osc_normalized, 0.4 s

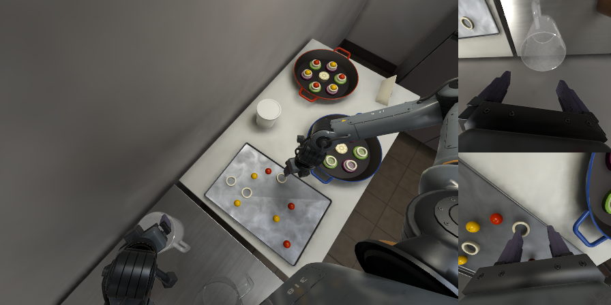R 249 -386 1073, 0 -1 -100, -40 -91 0, 51. L 335 144 1291, 42 0 -91, 0 100 0, 94. Base. Head -35 69. Camera 206 -32 1893, 30 -21 -93, -57 -82 0

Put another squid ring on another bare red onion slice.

[0.055, 0.190, -0.108, 0.006, 0.011, -0.015, -0.09, 0.000, 0.000, 0.000, 0.000, 0.000, 0.000, -1.00, 0.000, 0.000, 0.000, 0.000, 0.000]
